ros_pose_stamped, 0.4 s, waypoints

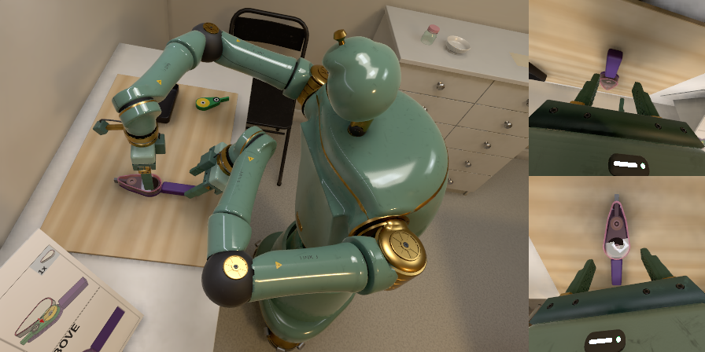R 564 -98 86, -1 0 -100, -2 -100 0, 80. L 462 -59 77, 62 -16 -77, 25 97 0, 58. Base. Camera 499 437 791, -24 -56 -79, -97 20 16
right_pose: {position: {x: 0.5644, y: -0.0983, z: 0.0858}, orientation: {x: 1.000, y: -0.012, z: -0.003, w: 0.001}}
right_gripper: {position: 0.0804}
left_pose: {position: {x: 0.4620, y: -0.0590, z: 0.0768}, orientation: {x: 0.119, y: 0.932, z: -0.042, w: 0.339}}
left_gripper: {position: 0.0580}
base: {forward: 0.0000, left: 0.0000, turn_left: 0.000}

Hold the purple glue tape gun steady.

right_pose: {position: {x: 0.5662, y: -0.0988, z: 0.0763}, orientation: {x: 0.992, y: -0.126, z: -0.004, w: 0.000}}
left_pose: {position: {x: 0.4747, y: -0.0730, z: 0.0624}, orientation: {x: 0.121, y: 0.926, z: -0.046, w: 0.354}}
left_gripper: {position: 0.0550}
base: {forward: 0.0002, left: 0.0001, turn_left: 0.001}
